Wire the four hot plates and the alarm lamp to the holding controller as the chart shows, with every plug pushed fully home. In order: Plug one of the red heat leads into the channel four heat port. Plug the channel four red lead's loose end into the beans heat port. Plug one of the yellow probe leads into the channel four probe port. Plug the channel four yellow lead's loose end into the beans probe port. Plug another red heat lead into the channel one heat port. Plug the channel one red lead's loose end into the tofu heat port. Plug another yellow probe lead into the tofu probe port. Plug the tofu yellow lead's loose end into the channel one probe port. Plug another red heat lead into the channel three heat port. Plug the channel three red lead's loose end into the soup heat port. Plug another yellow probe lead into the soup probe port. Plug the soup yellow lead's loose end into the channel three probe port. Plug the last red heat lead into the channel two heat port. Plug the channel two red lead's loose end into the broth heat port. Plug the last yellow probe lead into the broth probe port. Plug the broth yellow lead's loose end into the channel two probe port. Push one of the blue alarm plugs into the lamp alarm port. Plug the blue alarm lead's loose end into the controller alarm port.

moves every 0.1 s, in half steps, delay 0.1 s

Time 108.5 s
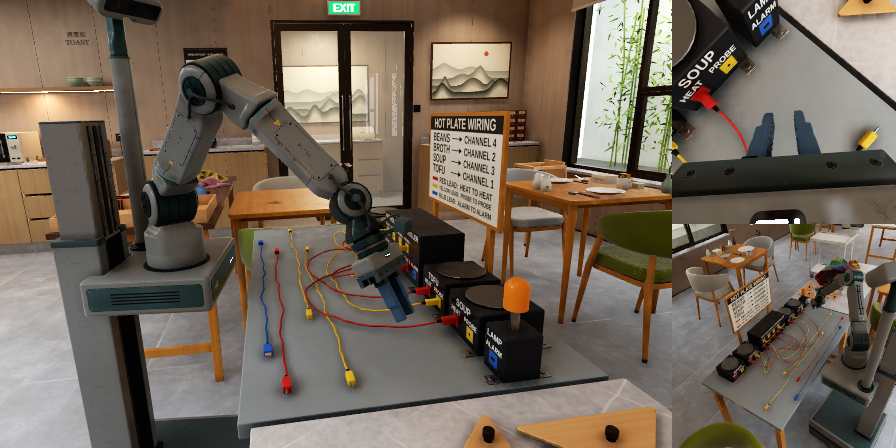C513 R529585432541586471441500419023e441477468

R455498463500540500500
R453498462499542502500
R453500462499542502500
R455502463500540500500
R455504463500540500500e507502504
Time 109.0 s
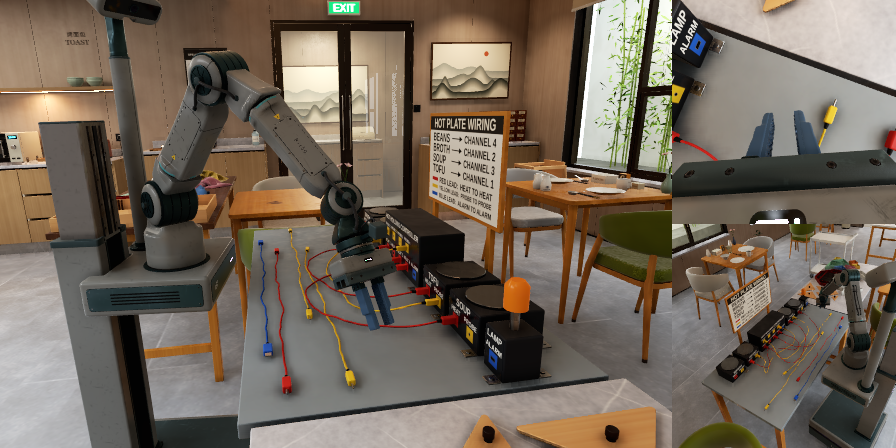C513 R516585421526587457414500448023e443474476

R455506463500540500500e507504500
R458510466499540502500e511508498
R460514469499536502500
R471518479500526500500
R481518485500516500500
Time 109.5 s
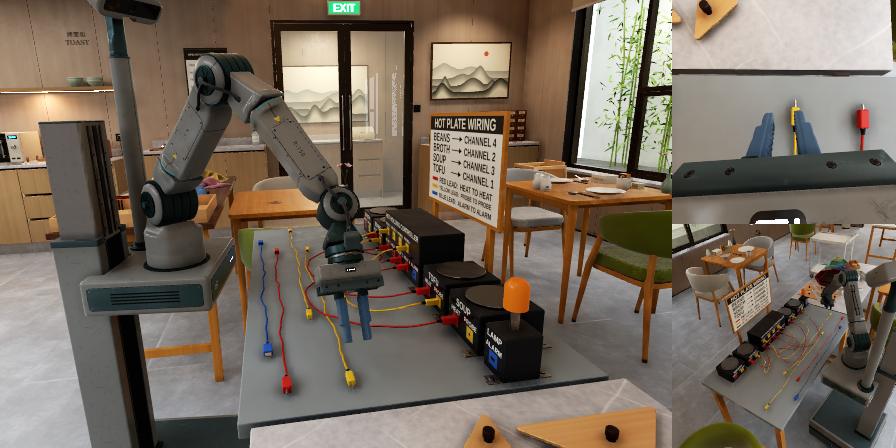C513 R506588413510587451402500479023e446476475

R490512493500508500500
hold
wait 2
R500500500
R500502500
R501518498
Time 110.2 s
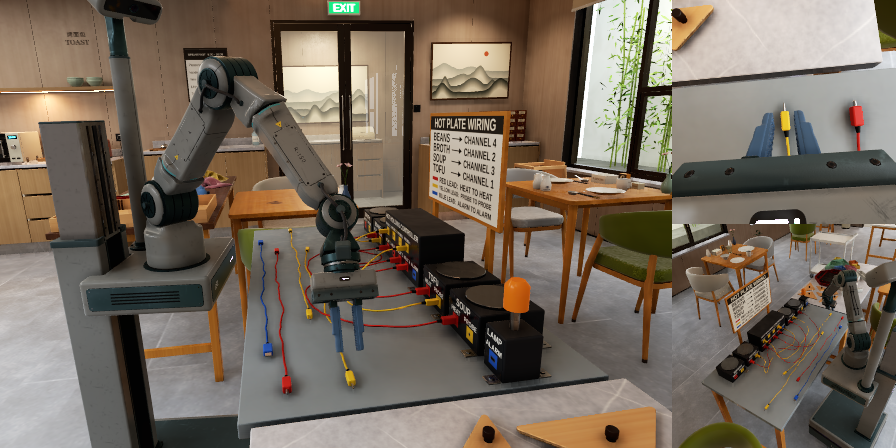C513 R504590411508587451401500484023e447477475

R502536497
R501552498500498500500
R501552498
R500540500
R500524500
